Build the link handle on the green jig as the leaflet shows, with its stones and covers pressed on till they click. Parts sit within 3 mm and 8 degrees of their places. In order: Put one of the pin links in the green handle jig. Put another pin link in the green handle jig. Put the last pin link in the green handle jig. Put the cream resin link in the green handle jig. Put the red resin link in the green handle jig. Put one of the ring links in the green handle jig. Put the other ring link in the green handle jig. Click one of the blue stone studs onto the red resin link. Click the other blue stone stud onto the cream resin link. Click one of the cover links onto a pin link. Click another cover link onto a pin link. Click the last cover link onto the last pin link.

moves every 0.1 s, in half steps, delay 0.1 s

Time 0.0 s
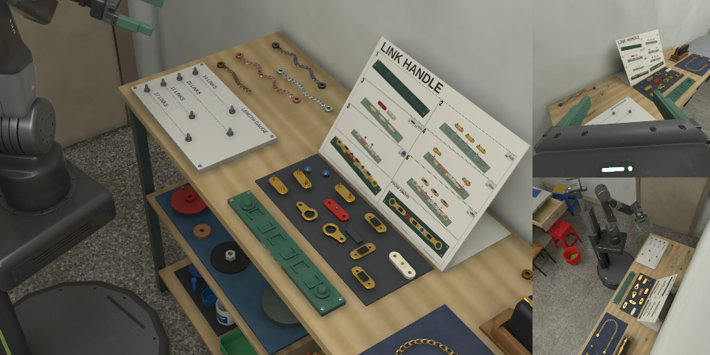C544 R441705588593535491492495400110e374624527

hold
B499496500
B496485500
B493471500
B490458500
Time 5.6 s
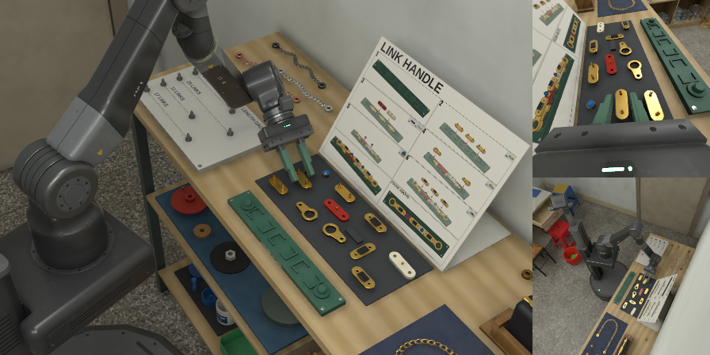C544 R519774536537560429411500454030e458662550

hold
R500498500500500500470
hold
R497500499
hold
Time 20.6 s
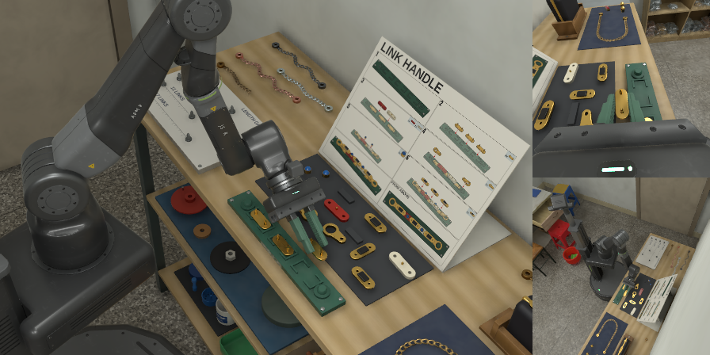C544 R524770479544558431416500446022e470651511

R482508464
R492510484
R494508496
hold
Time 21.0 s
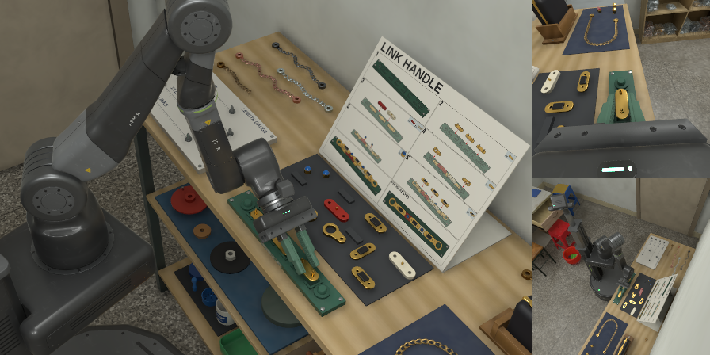C544 R520772470544558431416500446022e471651503

hold
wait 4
R498500501
R498504501
R498508501
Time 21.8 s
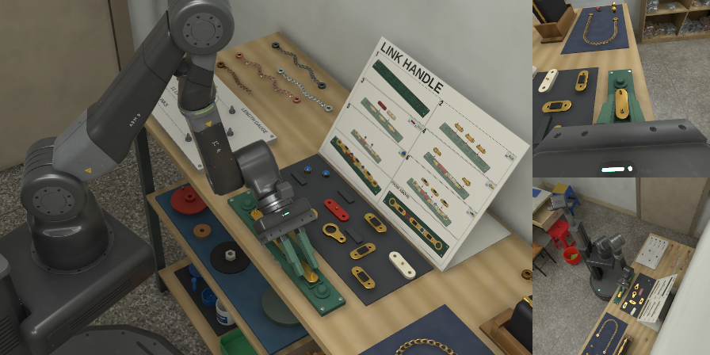C544 R520773470544558431416500446022e472651503

R498508501
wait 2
R498500501500500500510
R498500501500500500509
hold
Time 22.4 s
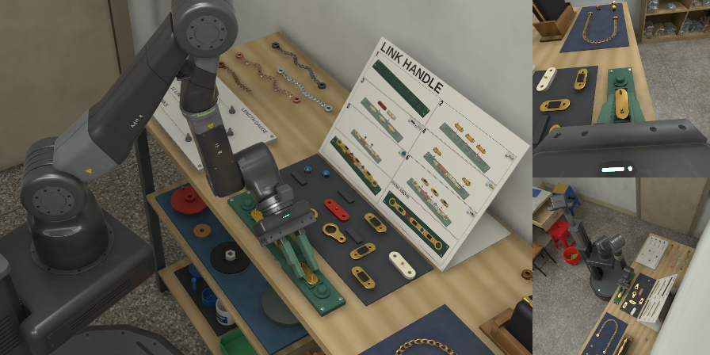C544 R520774470544558431416500446022e473653503

hold
hold
hold
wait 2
R504478500
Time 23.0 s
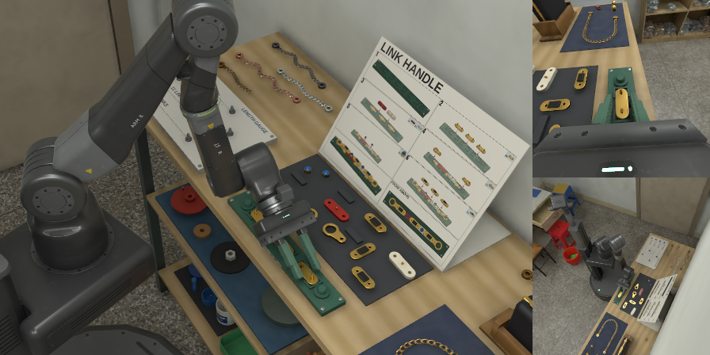C544 R520775470544558431416500446031e473653503

R516458503
R543458506499502498500
R570472511
R586484513499502498500
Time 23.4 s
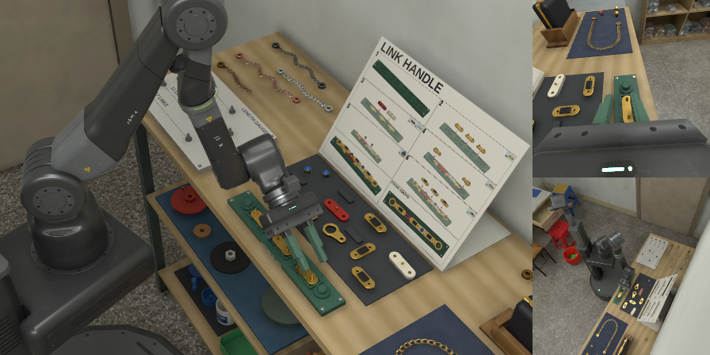C544 R525768471544557431415500447031e469649503

R590492514499504498500
R590498512
R588498513497502499500
R588498513497502499500
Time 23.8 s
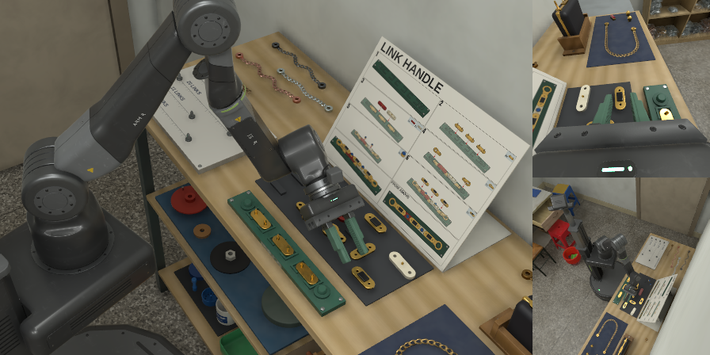C544 R545767473542557430414500449031e475655506

R586500513499502498500
R570506511499502498500
R550512507
R527514505
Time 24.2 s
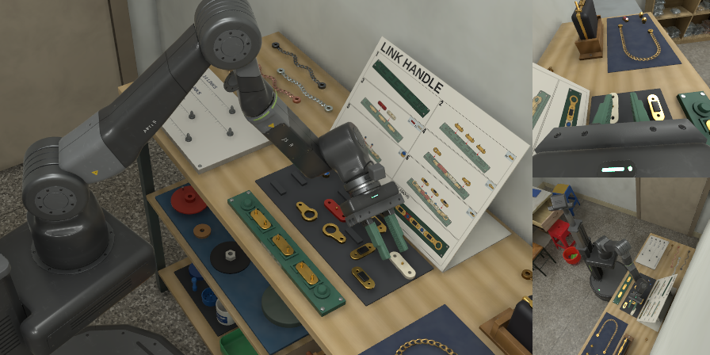C544 R563768476541556428413500451031e483664509

R510512503
R500506500
hold
hold
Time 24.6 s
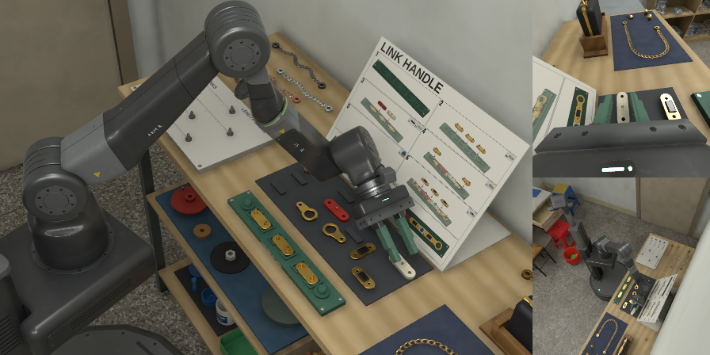C544 R567770477541556428413500450031e486668510

hold
hold
R496498501500502500500
hold
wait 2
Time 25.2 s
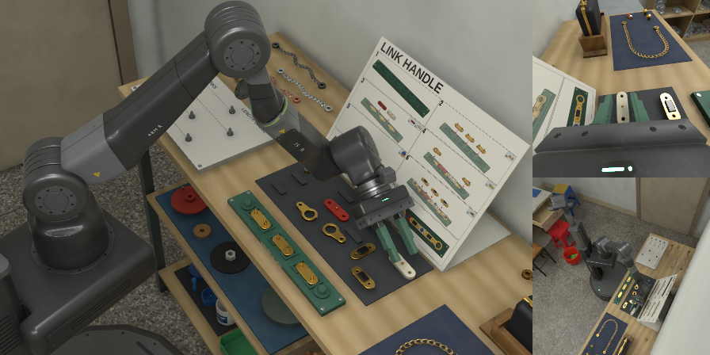C544 R567771477540556428413500451031e486668510

R497514499
R496528501
R498524501
R498512501
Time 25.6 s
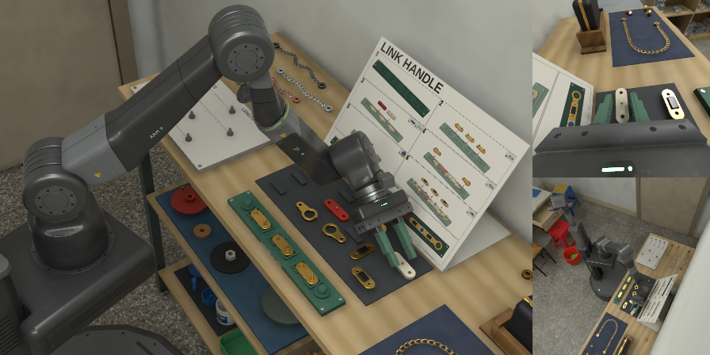C544 R567775477540556428413500451031e487670510

R497506499
hold
hold
R496496501500500500469
hold
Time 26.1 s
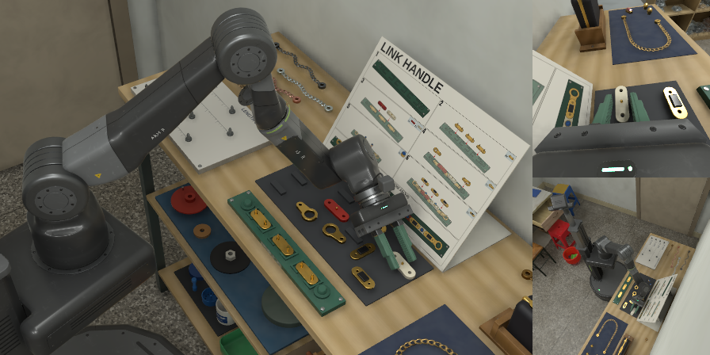C544 R567776477540556428413500451031e488671510

R497498499
hold
hold
hold
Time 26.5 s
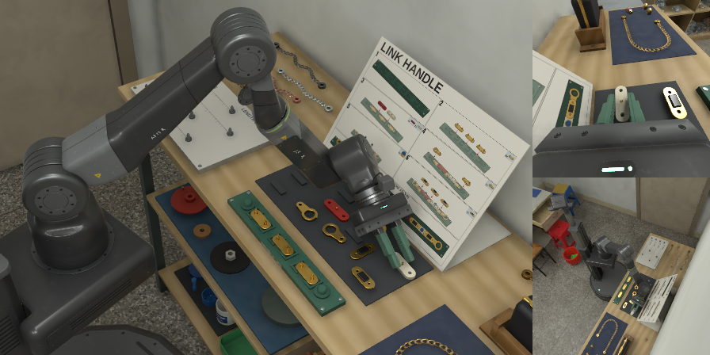C544 R567776477540556428413500451022e488671510

R492474501
R481452501
R450448503500498500500
R420460504
R403476504499498498500
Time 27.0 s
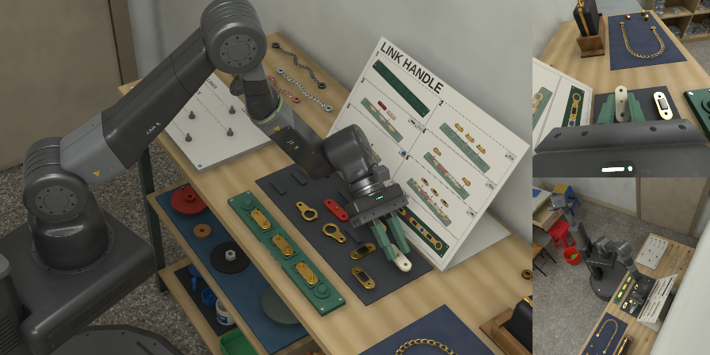C544 R562768477541556428413500450022e483664510

R397492504500498500500
R395500504500498500500
R395500504500498500500
R395500504500498500500
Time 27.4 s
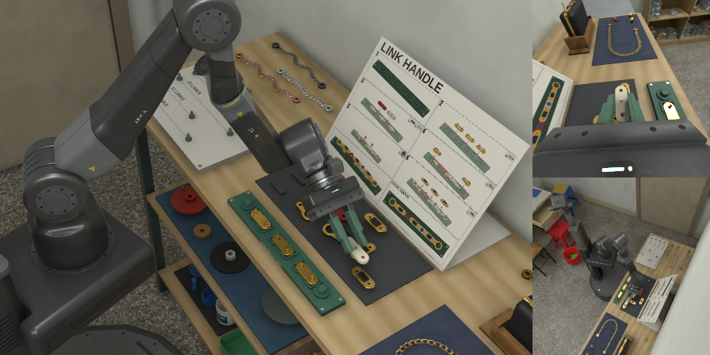C544 R540766478543555429414500449022e473653510

R399500503500498500500
R414504504
R435506503
R460510502501500502500
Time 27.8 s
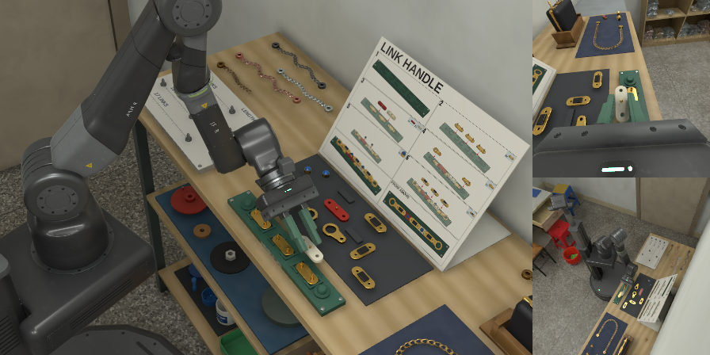C544 R519766479544555430415501447022e466648511

R481512501
R492508501
hold
hold
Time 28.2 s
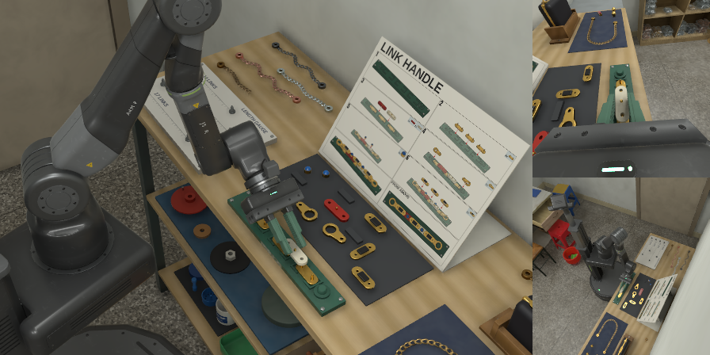C544 R514768479544556430415500447022e466648512

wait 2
R500500500
R500502500
R497506499499500498500
R497510499
R498510501
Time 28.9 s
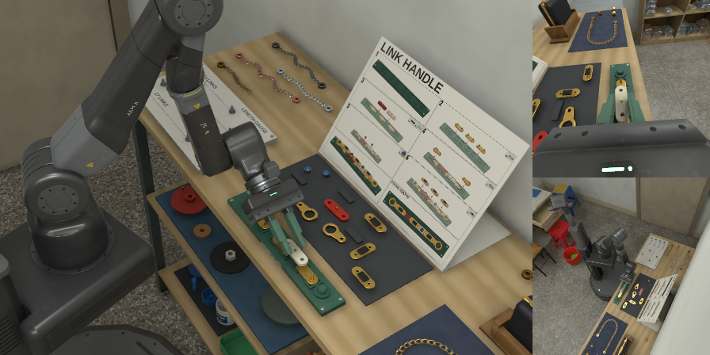C544 R514769479544556430415500447022e467649512

R498510501
R498510501
R497510499
R497506499
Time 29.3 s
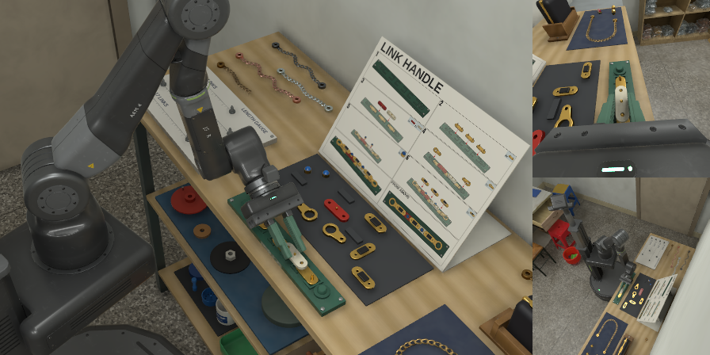C544 R514772479544555430415500447022e469651512

hold
R498500501
hold
R498500501500500500510
R498500501500500500509
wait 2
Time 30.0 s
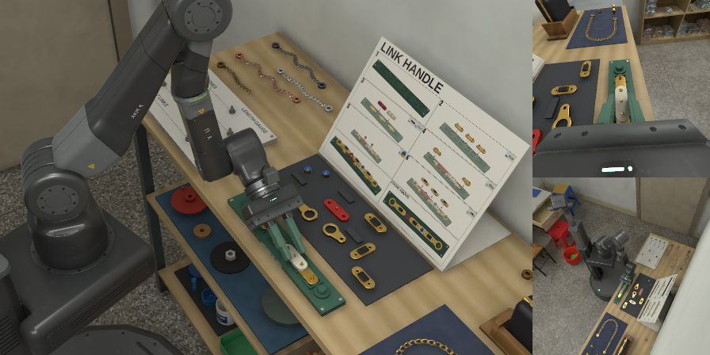C544 R514772479544555429415500447022e470652513

hold
hold
R502480506
R508466516500498500500
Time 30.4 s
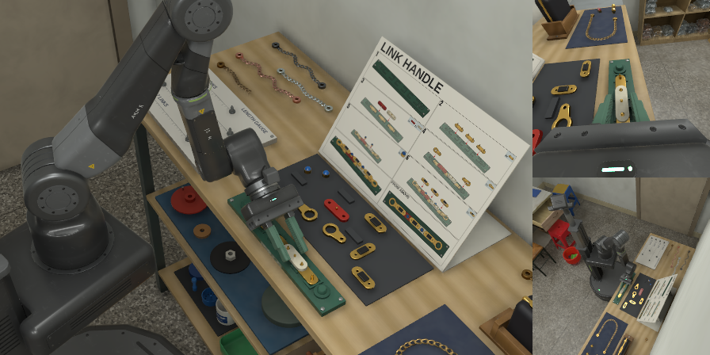C544 R514772479544555429415500447031e470652513

R527474543
R544490569503498501500
R554500583503496501500
R554500583503496501500
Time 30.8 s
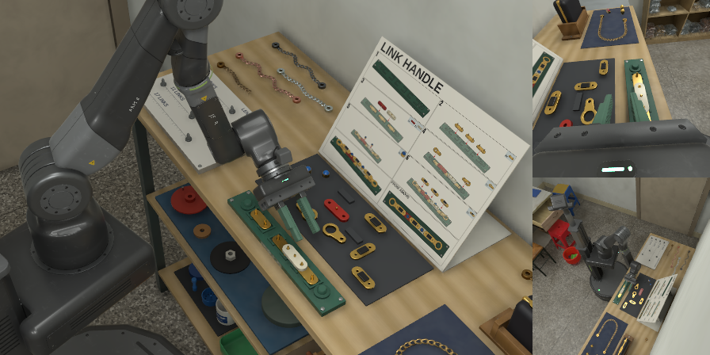C544 R521768490545557431416500446031e465650518

R554500583503496501500
R552498579
R543502565501498502500
R533506550503498501500
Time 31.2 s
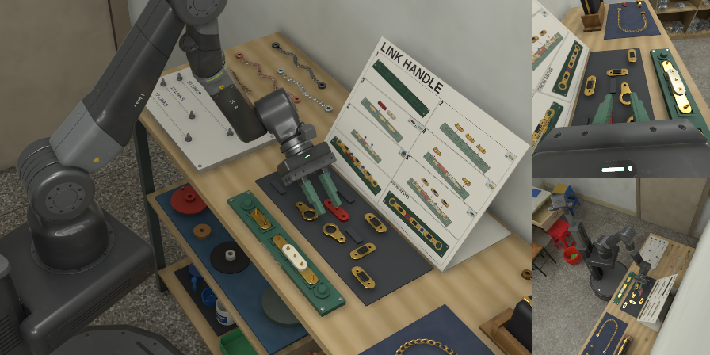C544 R533768508546558433417500444031e466654528

R519508529502498499500
R507508512
R501506504
hold
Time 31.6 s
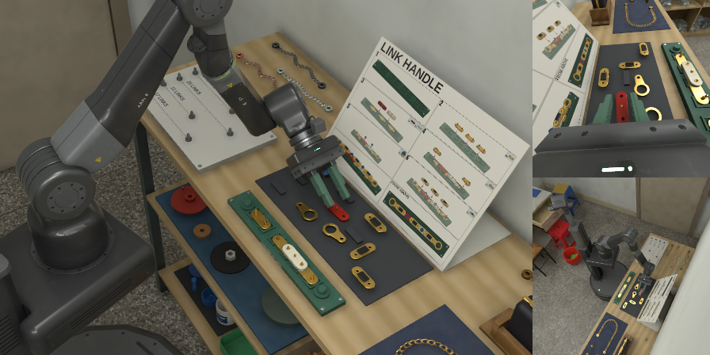C544 R537770514546558433418500443031e468658533

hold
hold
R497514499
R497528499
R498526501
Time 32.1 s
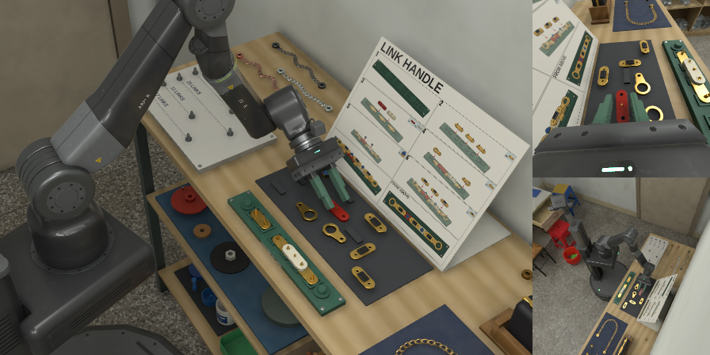C544 R537773514546559433418500443031e469659533

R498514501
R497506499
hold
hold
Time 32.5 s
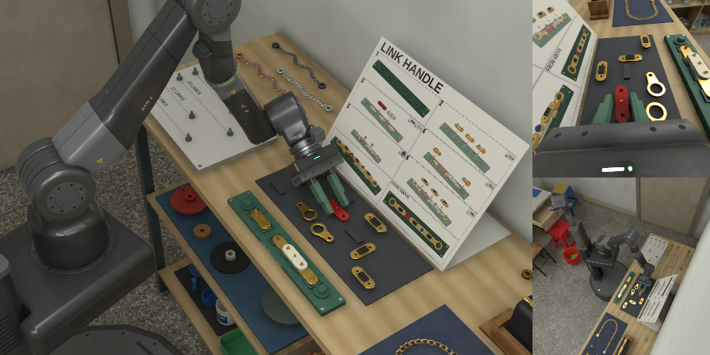C544 R537776514546558433418500443031e471662534

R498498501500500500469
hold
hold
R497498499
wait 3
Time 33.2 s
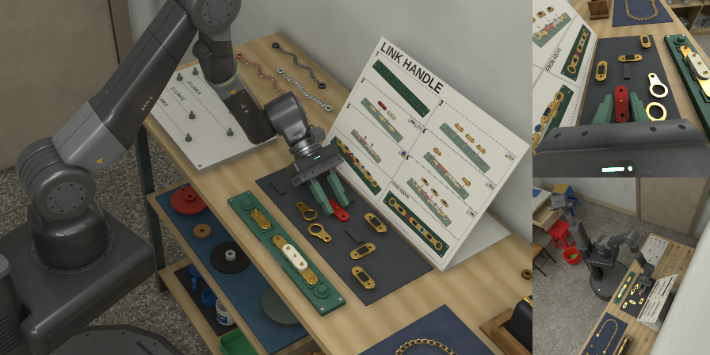C544 R537776514546558433418500443025e471662534

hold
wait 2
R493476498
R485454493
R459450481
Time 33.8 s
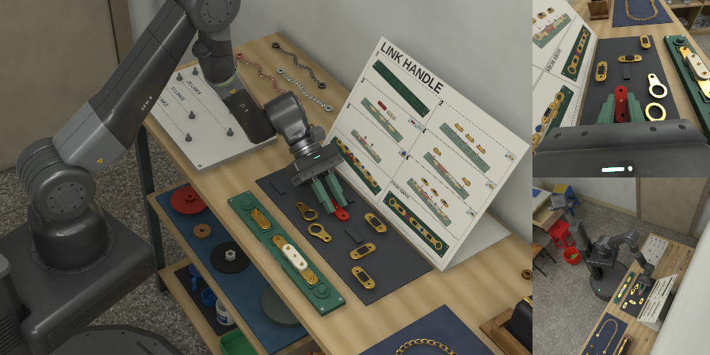C544 R537774514546558433418500443022e470660534

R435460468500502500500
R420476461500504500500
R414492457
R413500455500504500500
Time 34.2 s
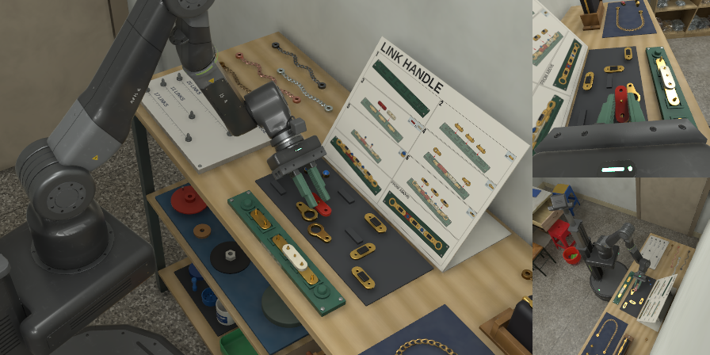C544 R525766508546559433417500444022e461650529

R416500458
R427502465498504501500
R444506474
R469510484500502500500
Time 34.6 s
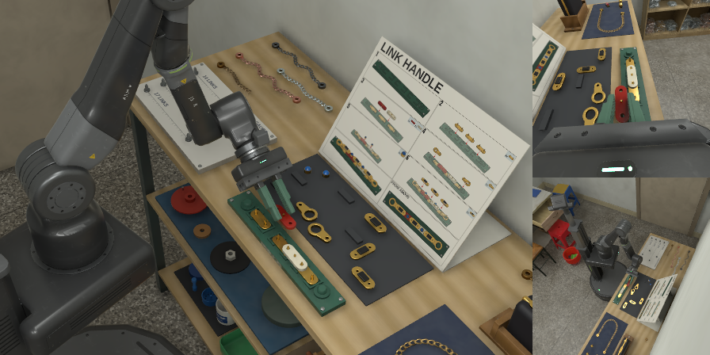C544 R507766499544558432416500445022e456646526

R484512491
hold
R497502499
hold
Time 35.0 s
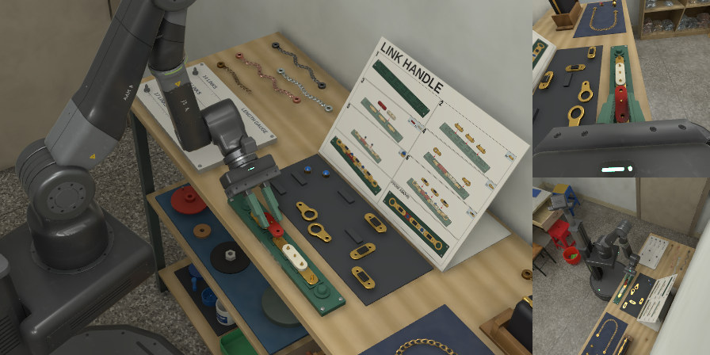C544 R503768496544558432416500446022e457646527

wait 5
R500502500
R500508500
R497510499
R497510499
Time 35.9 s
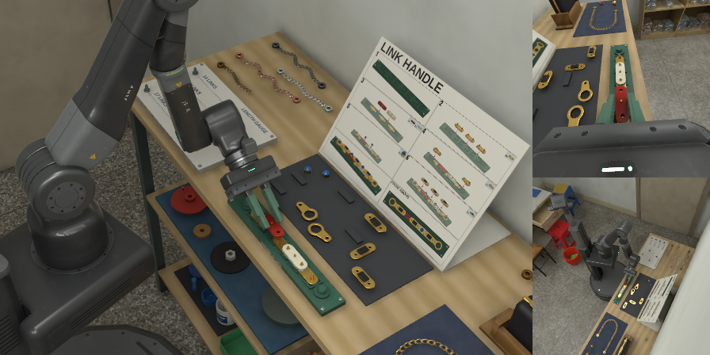C544 R503769496544558432416500446022e458647527

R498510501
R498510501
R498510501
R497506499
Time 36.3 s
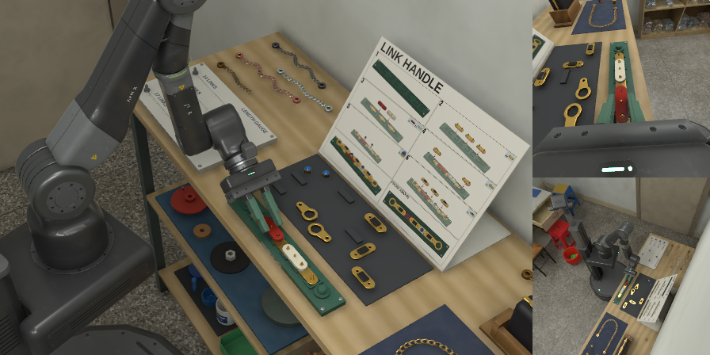C544 R503772497544558432416500446022e460649528

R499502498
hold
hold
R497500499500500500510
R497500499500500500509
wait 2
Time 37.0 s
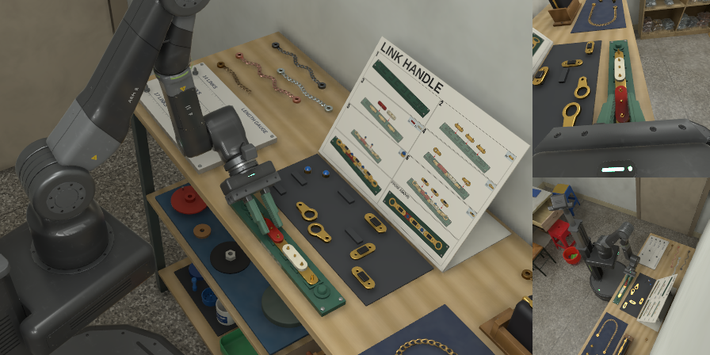C544 R503773496544558432416500446022e461650528

hold
hold
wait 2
R501480502
R507464506500500500511
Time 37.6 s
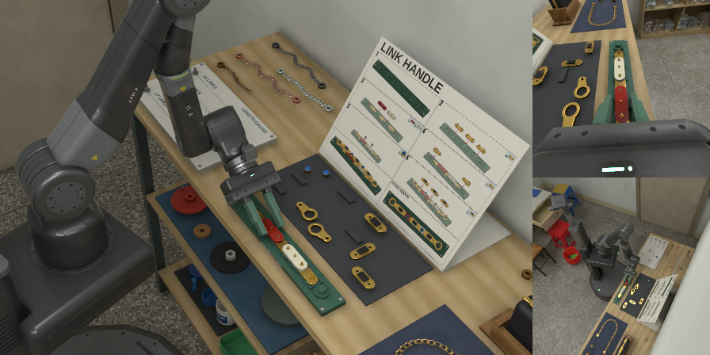C544 R503773496544558432416500446031e461650528

R529472521502498499500
R554490538
R565500544501498502500
R565502544501496502500
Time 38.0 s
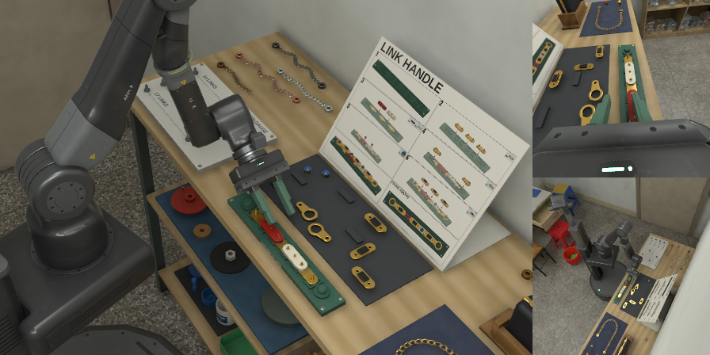C544 R509768501544559433416500445042e458647528

R554504538503496501500
R540506528
R523508515
R509508507
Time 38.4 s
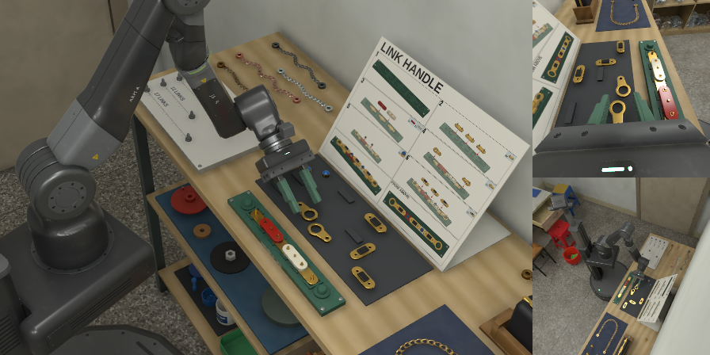C544 R522769509545561434417500444042e461651531

R501504502
hold
hold
R497516499
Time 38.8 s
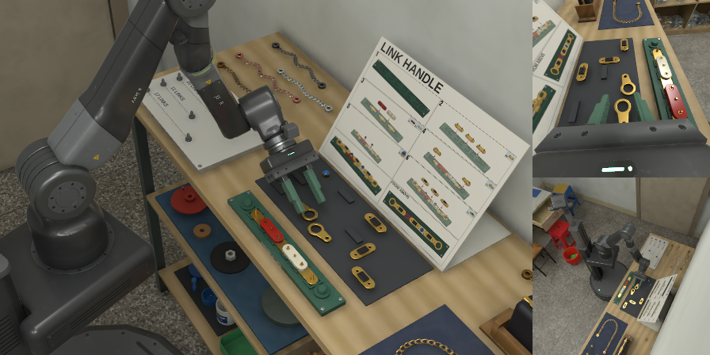C544 R523771510545560434417500444042e462653532

R497530499
R497526499
R498514501
hold
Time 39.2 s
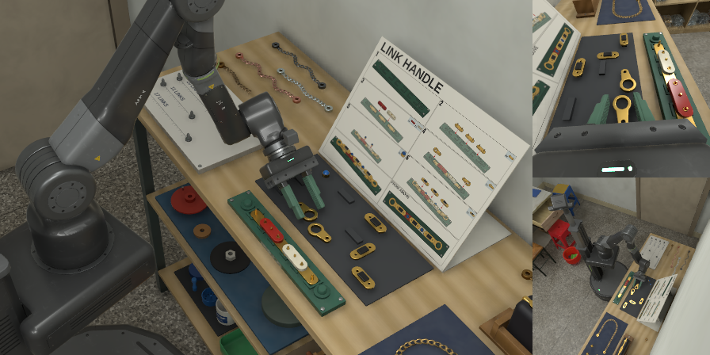C544 R523775510545560434417500444042e465656533

hold
R499498498500500500460
R499500498500500500460
R497500499500500500460
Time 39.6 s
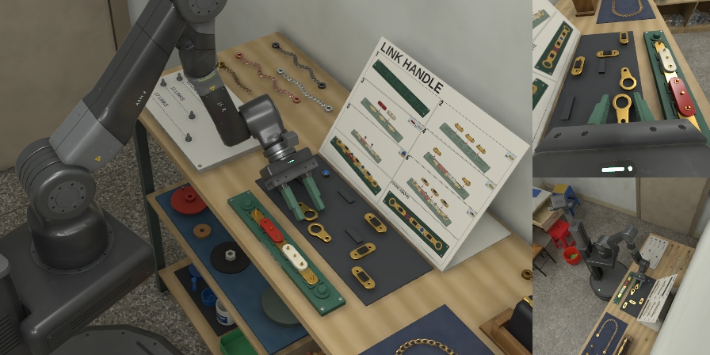C544 R523776510545560434417500444042e466657534

hold
R497498499500500500490
R498498501500500500490
R498498501502500499490
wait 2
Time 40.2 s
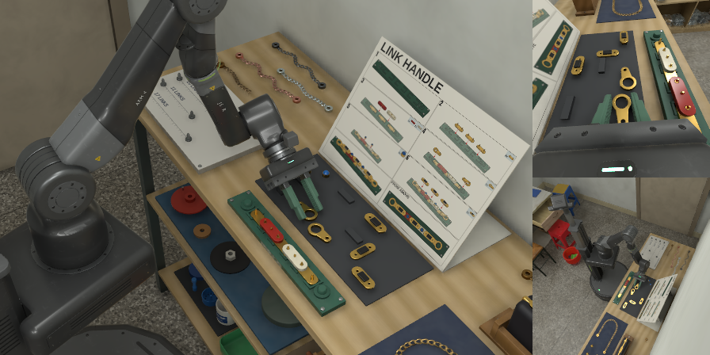C544 R523776511545561434417500444033e466657534

hold
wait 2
R498474494
R500452483
R500450453
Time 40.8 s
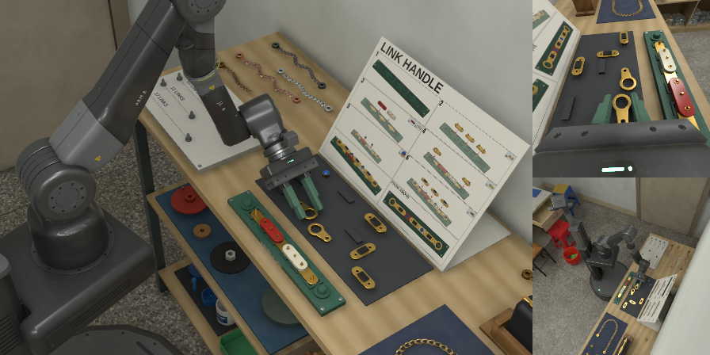C544 R523774510545561435417500444033e465655533

R502462425498502501500
R504478407
R506492402499502498500
R506498400499504498500
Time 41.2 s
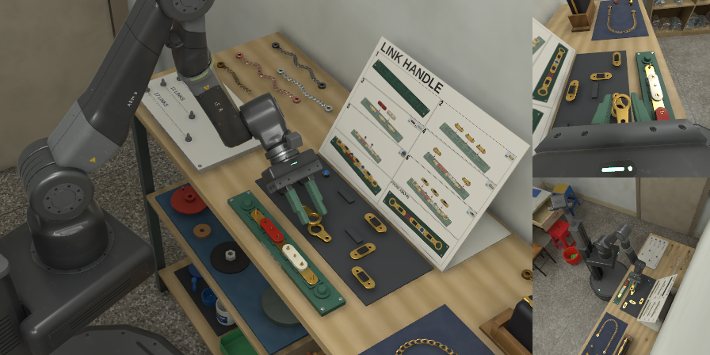C544 R524766496544561434417500444033e463648520

R504498401
R502498401500502500500
R503498405502502499500
R505502420
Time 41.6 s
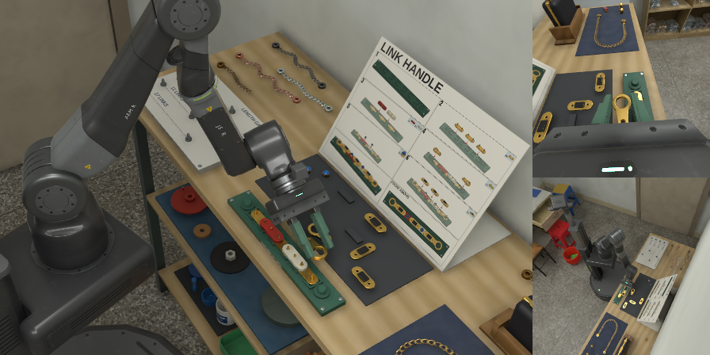C544 R526766473543561433416500446033e466647505

R501506440500502500500
R500508464
R498510484
hold
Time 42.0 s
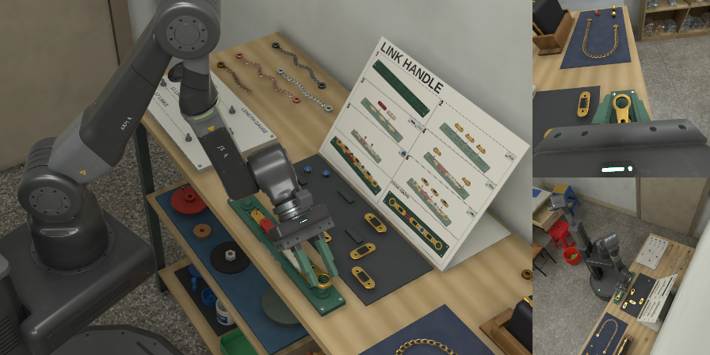C544 R527768460542561433415500447033e468648494

hold
R498498501
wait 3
R496500501
R496504501
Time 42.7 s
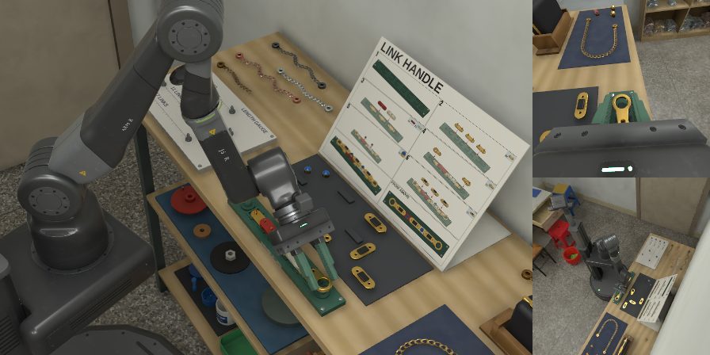C544 R527769459542561433415500447033e469648493

R498508501
R498510501
R498510501
R498510501
